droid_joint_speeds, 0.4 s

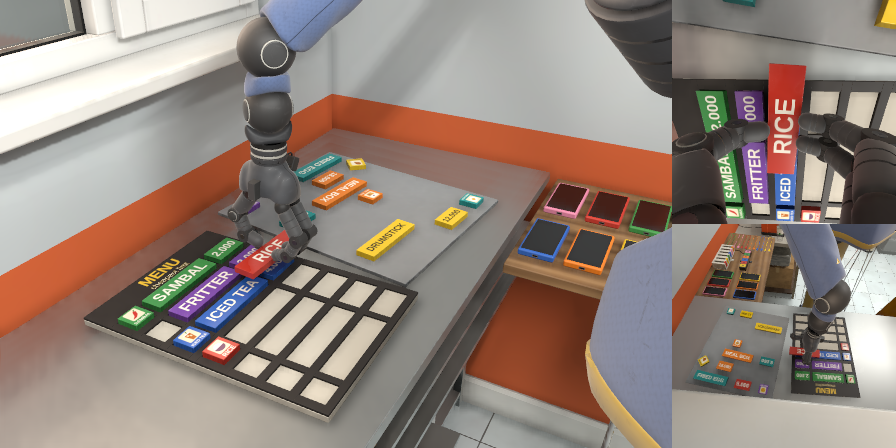R joints 43 109 -82 113 -48 -2 -37, 312 -799 54, 3 -2 -100, -66 75 -4, 32, tips 0 -28 159, 15 26 160, -15 26 160. Torso joints 788. Base. Camera 494 177 661, -26 -83 -49, -95 30 0

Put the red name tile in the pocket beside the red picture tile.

[0.04, -0.15, 0.10, 0.33, -0.16, -0.29, 0.30, 0.89, 0.000, 0.000, 0.000, 0.000, 0.000, 0.000, 0.000, 0.000, 0.000, -0.001, 0.000, 0.000, 0.000]
